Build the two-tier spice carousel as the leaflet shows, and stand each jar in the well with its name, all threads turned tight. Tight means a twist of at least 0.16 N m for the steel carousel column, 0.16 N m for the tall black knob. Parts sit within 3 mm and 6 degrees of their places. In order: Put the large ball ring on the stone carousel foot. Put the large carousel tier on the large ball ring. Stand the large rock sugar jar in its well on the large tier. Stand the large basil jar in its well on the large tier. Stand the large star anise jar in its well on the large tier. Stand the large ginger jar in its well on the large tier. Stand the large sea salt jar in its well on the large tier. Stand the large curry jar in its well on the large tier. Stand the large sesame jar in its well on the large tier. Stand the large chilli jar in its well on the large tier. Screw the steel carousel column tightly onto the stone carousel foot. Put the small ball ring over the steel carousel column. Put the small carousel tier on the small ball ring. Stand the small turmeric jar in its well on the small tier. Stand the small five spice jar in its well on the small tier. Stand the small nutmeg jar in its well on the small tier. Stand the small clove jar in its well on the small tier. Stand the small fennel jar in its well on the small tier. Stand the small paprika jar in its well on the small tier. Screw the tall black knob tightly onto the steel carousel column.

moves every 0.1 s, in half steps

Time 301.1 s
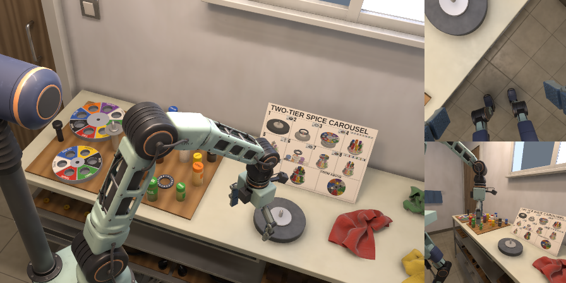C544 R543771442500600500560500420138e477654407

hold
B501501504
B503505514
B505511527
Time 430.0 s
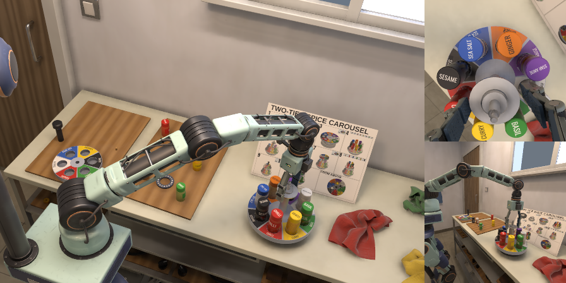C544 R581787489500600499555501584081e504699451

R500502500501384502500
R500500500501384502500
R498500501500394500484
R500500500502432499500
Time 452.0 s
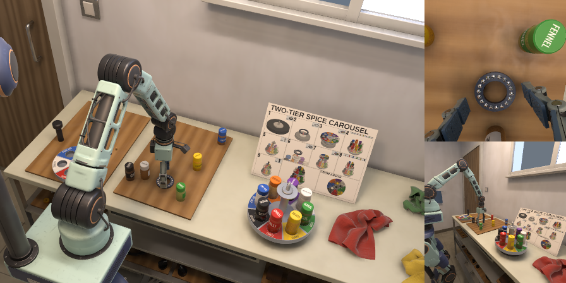C544 R472820528500600499498499400085e448676487

hold
hold
R502514499
R502526501
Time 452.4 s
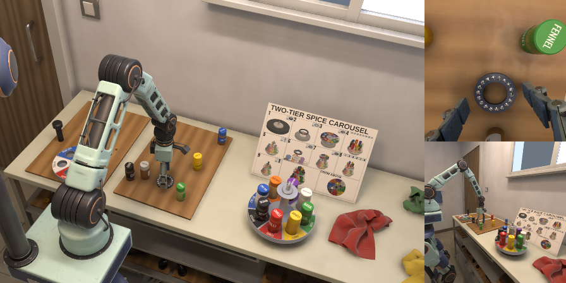C544 R473821528500600499498499400085e449676487

R501530502
R500526500
R499516498
hold
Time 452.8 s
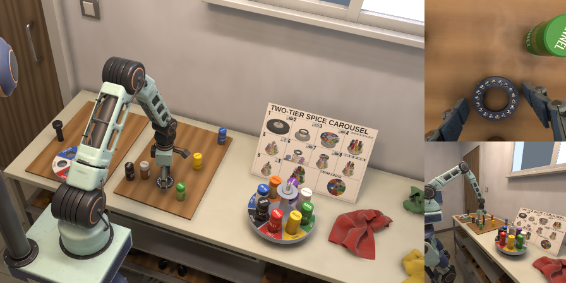C544 R473826528500600500498500400085e450680490

hold
R498500501500500500475
hold
R500500500
hold
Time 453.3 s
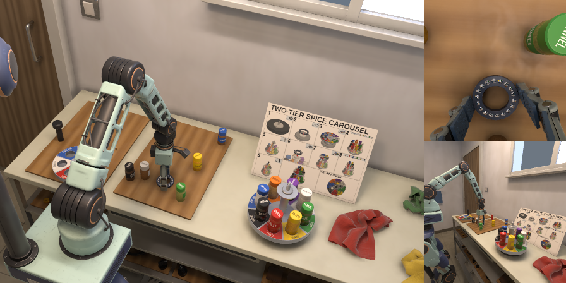C544 R473825528500600500498500400069e450680490

hold
hold
R499504498500500500500
R499504498500500500504
hold
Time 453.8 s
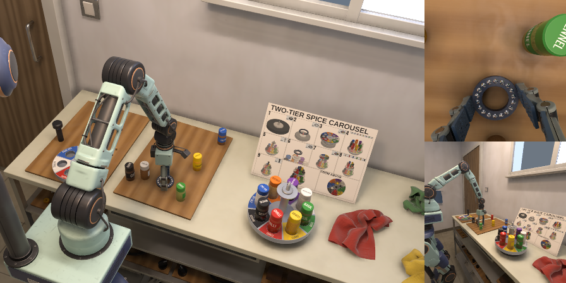C544 R473825528500600500498500400068e450680489

hold
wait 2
R500478500
R502448499
R515416496
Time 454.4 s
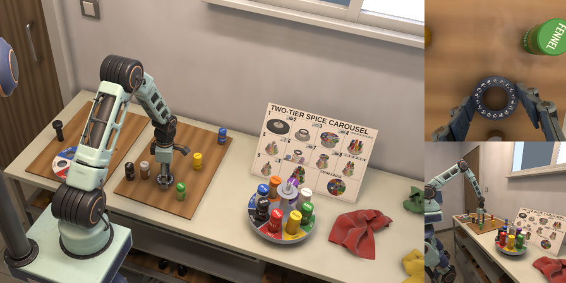C544 R473820528500600500498500400068e449676487

R532402487
R558406478498498501500
R577424471498496501500
R594442465499496502500
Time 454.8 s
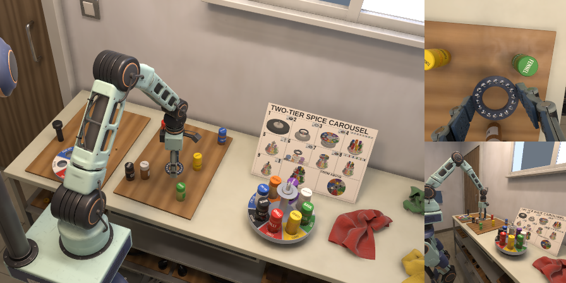C544 R484800524500600500499500400068e450666475

R603454460500496500500
R608460461500496500500
R608462461499494498500
R603462460
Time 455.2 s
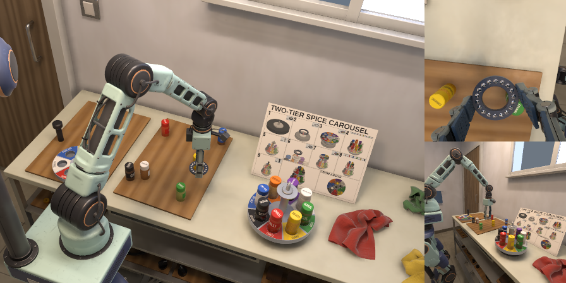C544 R505792517499600500502500400068e459665468

R603460460500496500500
R606460462500496500500
R604462462499496498500
R603462460499496498500
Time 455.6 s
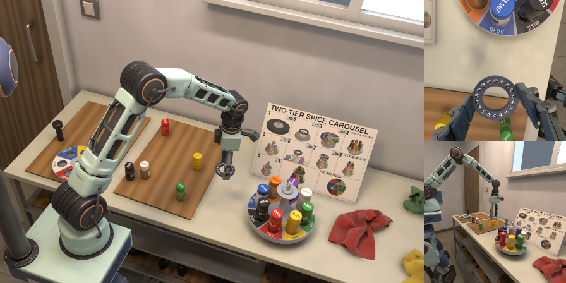C544 R530782507499600500506500400068e468668464

R605460460499496498500
R606462462500496500500
R606462462500496500500
R604462462499496498500
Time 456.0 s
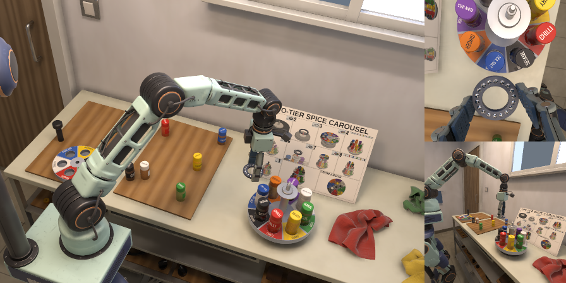C544 R551774500499600500509500400068e480675462

R604462462499494498500
R602464463499494498500
R597472466499496498500
R564500477
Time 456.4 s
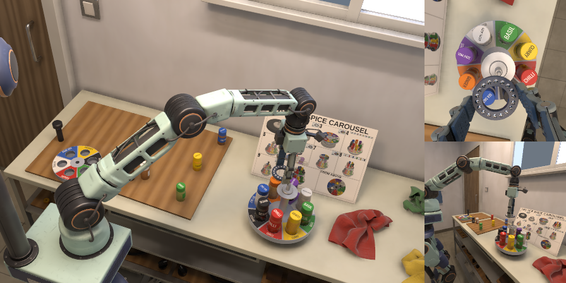C544 R576765491499600500513500401068e495689459

R534526489
R512524499
hold
hold
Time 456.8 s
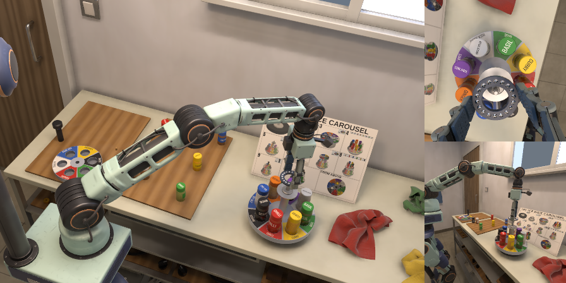C544 R581769489499600500513500401068e499695458

hold
R500522500
R502544499
R502550499
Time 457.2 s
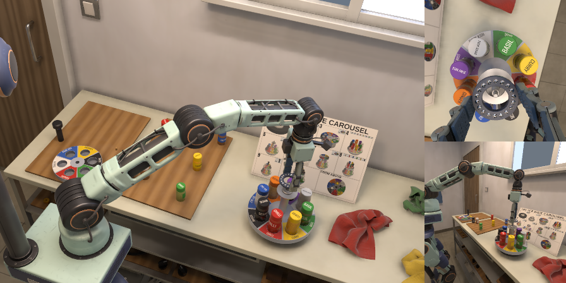C544 R581774489499600499513500401068e499696459

R502546499
R500536500
R498528501
R500516500
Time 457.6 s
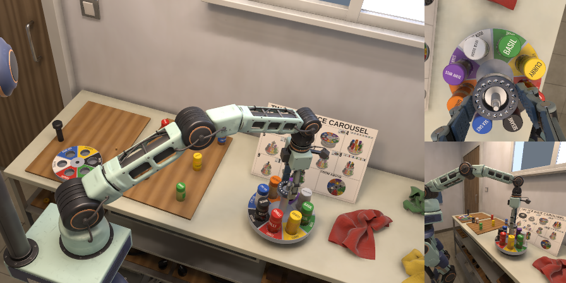C544 R581782489500600500513500401068e500697459

hold
hold
R500498500
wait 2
R500500500500500500515
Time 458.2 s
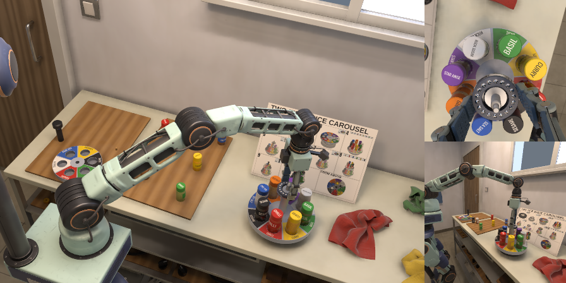C544 R581783489500600500513500401068e500697459

hold
hold
hold
hold
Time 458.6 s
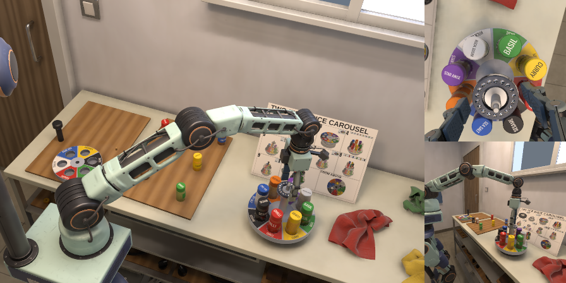C544 R581783489500600500513500401083e500697459

hold
R496486501
R492462502
R466460511500496500516
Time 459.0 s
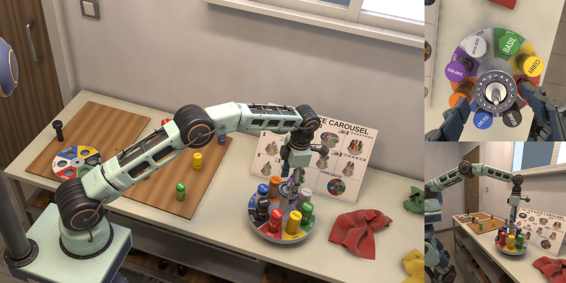C544 R580779489500600500513500401083e499695459

R423488522502492499500
R391512533502490499500
R383518535500490500500
R383522535500490500500
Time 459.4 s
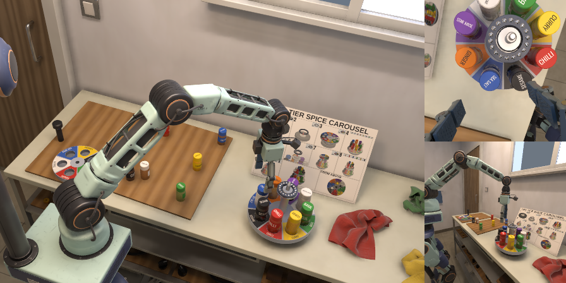C544 R556780496501600501521501402099e484678461

R385524533500490500500e438450500
R385522533498490501500e444458498
R386522532498490501500e445464504
R385522535501490502500
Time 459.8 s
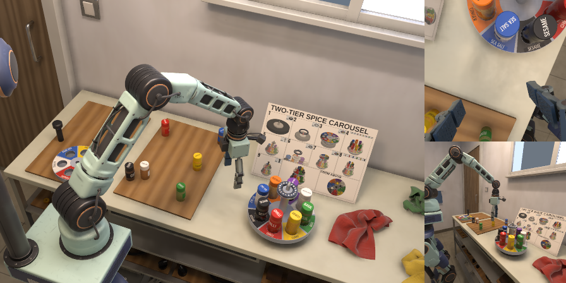C544 R531785503502600501529500404099e471668461

R383522535501490502500
R383522535500490500500
R383524535500490500500
R385522535501490502500
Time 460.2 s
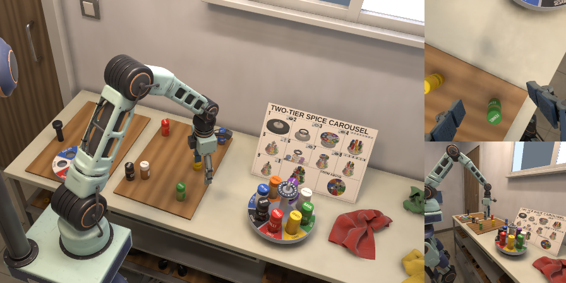C544 R505790511502600501536500407099e459662463

R385522535501490502500
R383524533500490500500
R383522535500490500500
R383522535502490499500
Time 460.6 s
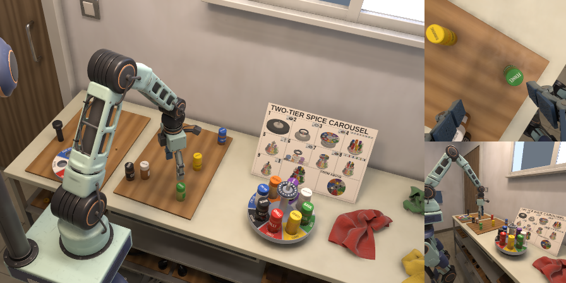C544 R479795518503600502543500410099e449660466

R383522535502490499500
R385522535500490500500
R383524535501490502500
R385524535501490502500
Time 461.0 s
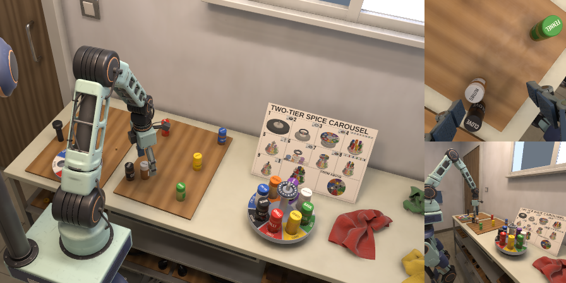C544 R453801525503600502549500413099e438661471

R385522535502490499500
R385522535502490499500
R385522535500490500500
R383522535500490500500
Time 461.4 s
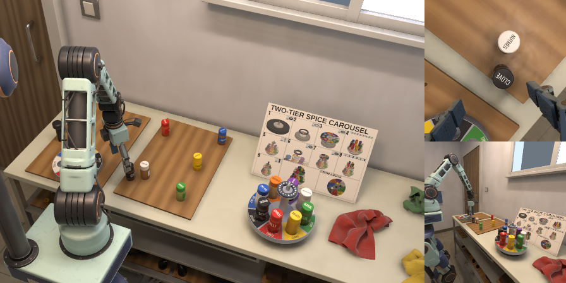C544 R428806533504600502556500417099e426665477

R383522535502490501500
R383522533502490501500
R385522533502490499500
R383522535502488499500
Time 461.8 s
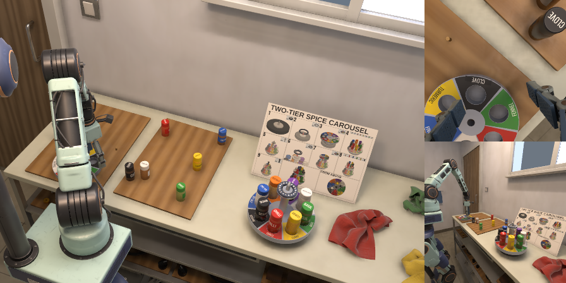C544 R405810539504600503561500421099e412671483

R387522534502490499500
R410526526500492500500
R439534518501494502500
R472530510
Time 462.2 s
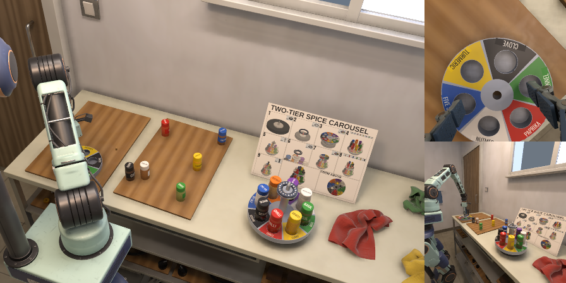C544 R384817545505600503566499425099e401680488

hold
R500502500
hold
hold
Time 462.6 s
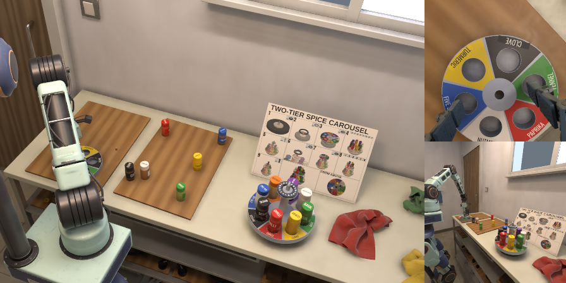C544 R384818545504600504566500425099e400681489

R503512495
R506524490
R504530493
R502526499
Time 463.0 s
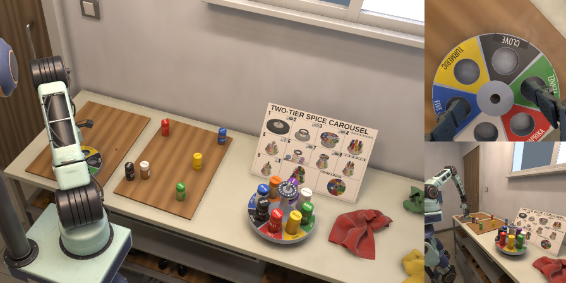C544 R385823544504600504566500425099e400683490

R501516502
R500506500
hold
R500500500502498499477
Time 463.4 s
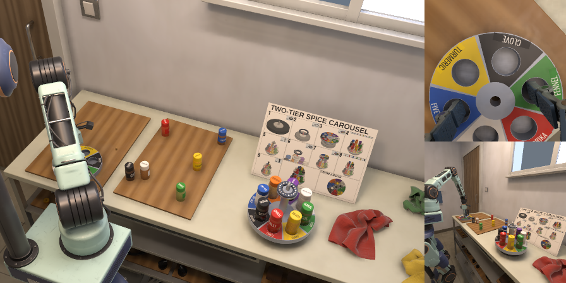C544 R385824544504600504566500425099e399684491

hold
R500500500500500500500
hold
R500500500
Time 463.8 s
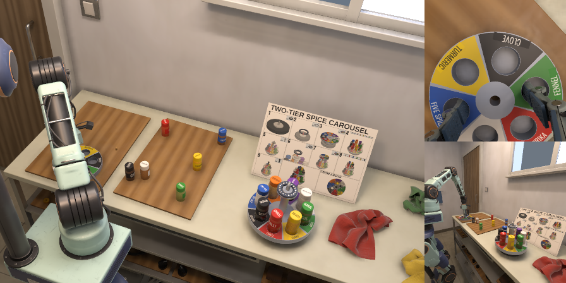C544 R385824544504600504567501425085e399684491

hold
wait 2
R500472500e512482491
R504442499
R521414492
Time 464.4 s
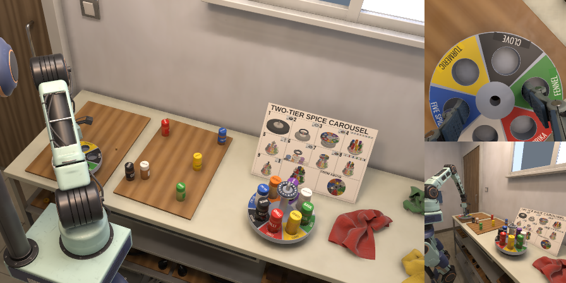C544 R385818544504600505567501425085e401680489

R542404487
R572414481500502500500
R594438473
R607460467498504499500
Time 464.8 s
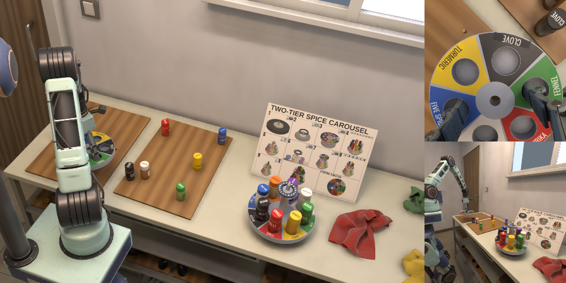C544 R403799539504600505566502425085e412666478

R611472466
R614476468
R615474467498502501500
R615474465498504501500
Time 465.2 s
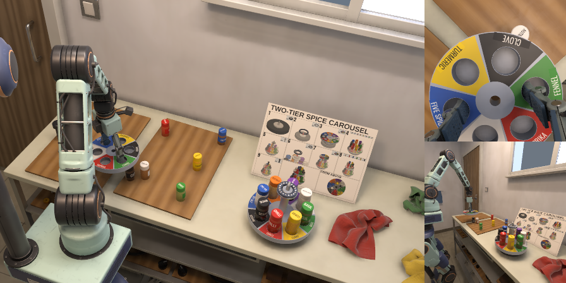C544 R428794532503600504564501424085e424660470

R615476465499504498500
R614476468
R614476468499502498500
R613476466498504499500
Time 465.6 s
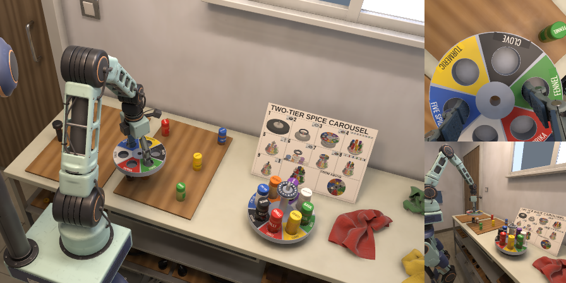C544 R453789525504600504563501422085e433656463

R617474465
R617474467500504500500
R615474467
R613476466499502498500
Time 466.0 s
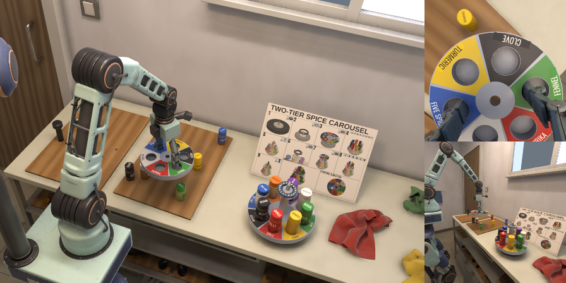C544 R476784518503600504561501421085e442655458

R613476466
R614476468499504498500
R615476467
R615474465
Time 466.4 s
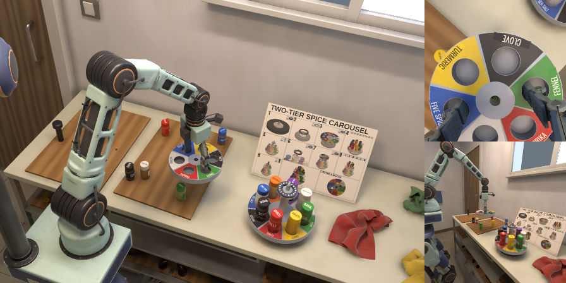C544 R504778510504600504560501420085e450656457

R613476466499502498500
R613476466499504498500
R613476466
R615474465499504498500
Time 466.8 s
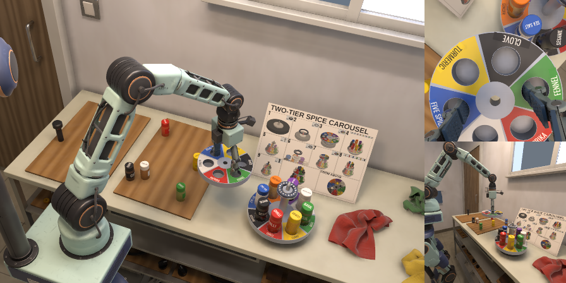C544 R526773504504600503559500419085e461660457

R615474467
R614476468501502498500
R617476465501502498500
R617476465499504498500
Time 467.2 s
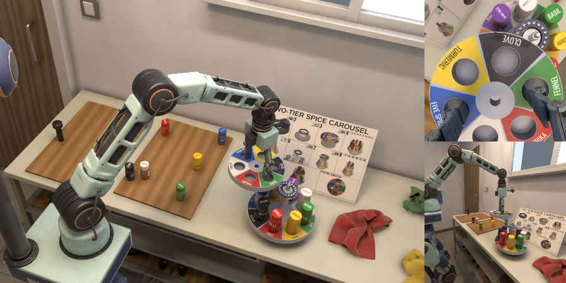C544 R555767496504600503557501418085e475668458

R614476468
R614478468499502498500
R604488470501502498500
R570512482
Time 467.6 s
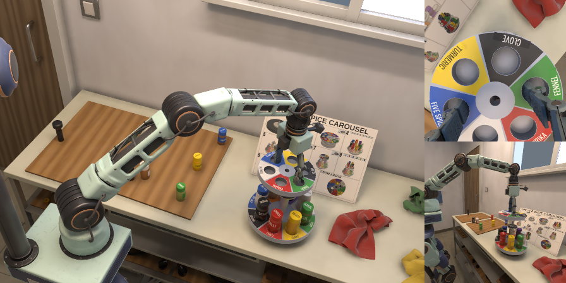C544 R578764489504600503555501417085e492684457

R533532493
R508524500
R502508499
hold
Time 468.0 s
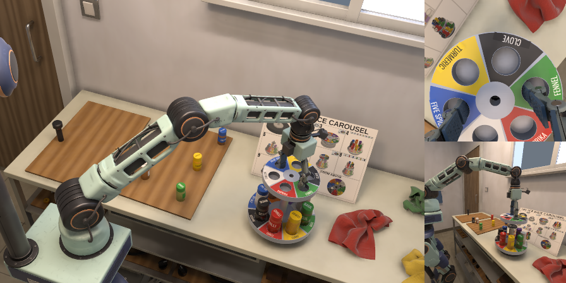C544 R581769489505600503555500417085e495688457

hold
R498512501
R498526501
R500532500
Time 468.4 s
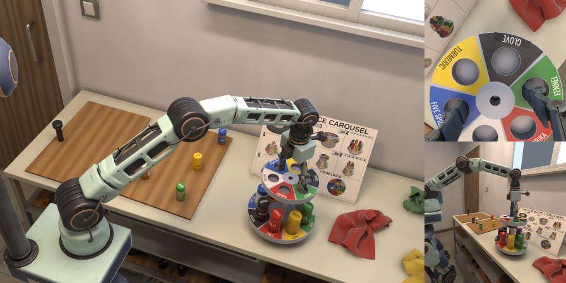C544 R581772489505600503555500417085e495688457

R500526500
R500514500
R500504500
hold
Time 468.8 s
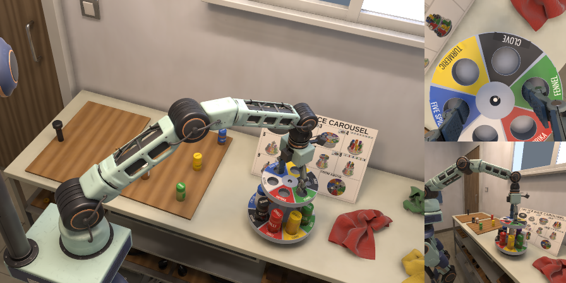C544 R581776489505600503555500417085e496689457

hold
R500508500
R500518500
R500520500
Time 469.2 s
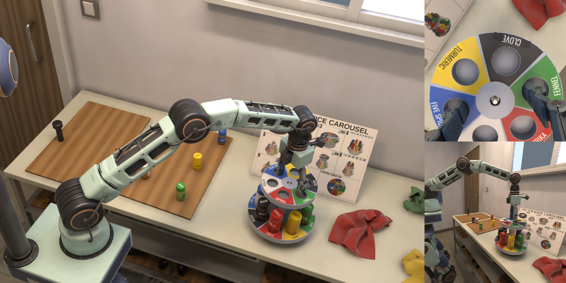C544 R581778489505600503555500417085e496690458

R500516500
hold
hold
hold
R500500500500500500512
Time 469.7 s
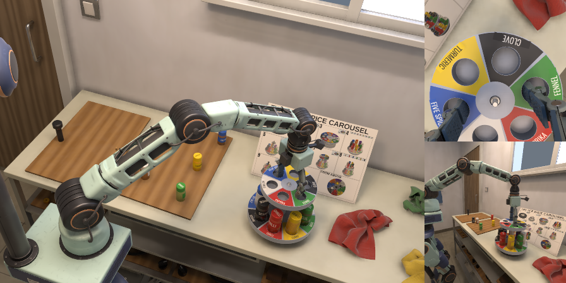C544 R581780489505600504555500417085e496690458

hold
hold
hold
R498486501
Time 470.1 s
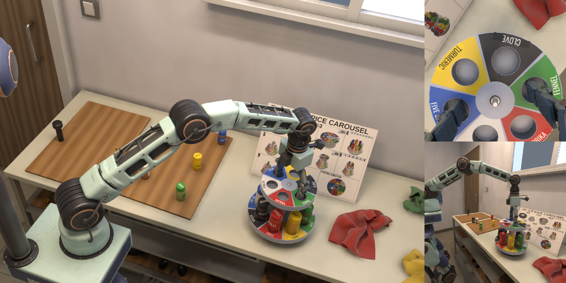C544 R581780489505600504555500417097e496690458

R498458501
R481440513500500500460
R450444536501498498460
R425466559503496495460
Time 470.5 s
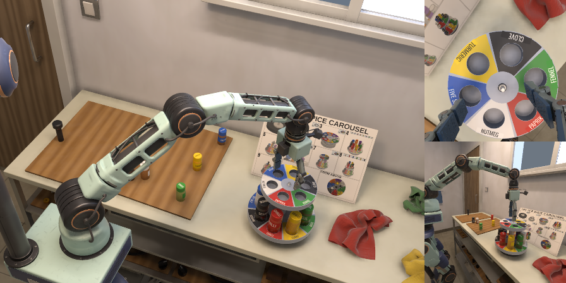C544 R576769492506600504556500417088e491683458

R411496569503494495465
R403518573503494497500
R402524576503494497500
R403522573503494497500
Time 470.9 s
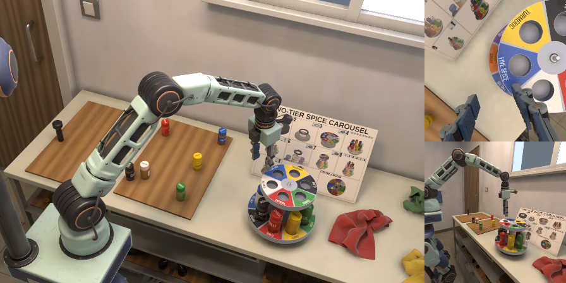C544 R555771508510599507559500419053e476672462

R402524574505492497500
R404524575505492495500
R406522575503494495500
R402522576503494497500
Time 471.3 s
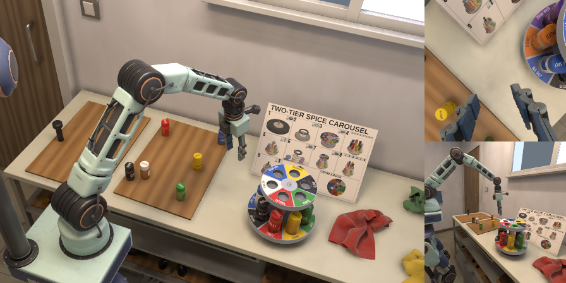C544 R533776524513599511563500423053e464667467

R403522573505494497500
R405528571505494497500
R407536572505492495500
R419556563503492495500
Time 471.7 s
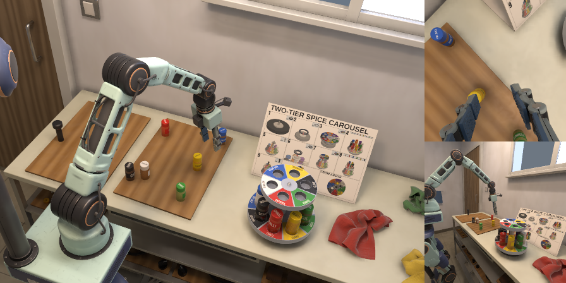C544 R512783540516598515567500426053e454666473

R439580545
R466586528
R485576512502500501500
R495546503
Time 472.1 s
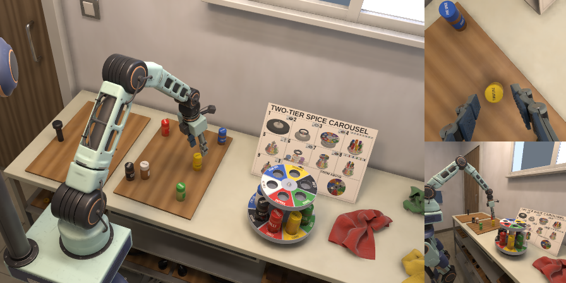C544 R503800547517597515568500427053e453674482

R499518498
hold
hold
hold
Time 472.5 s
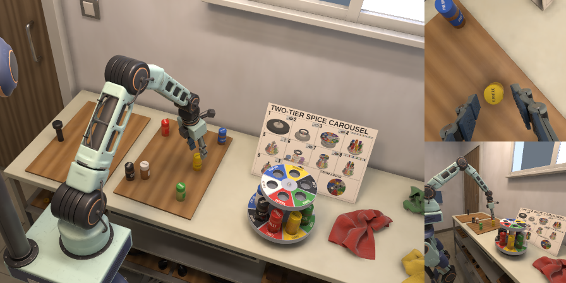C544 R503802547516597516568501427053e454674483

R499518504
R500538508
R500546508
R501540502
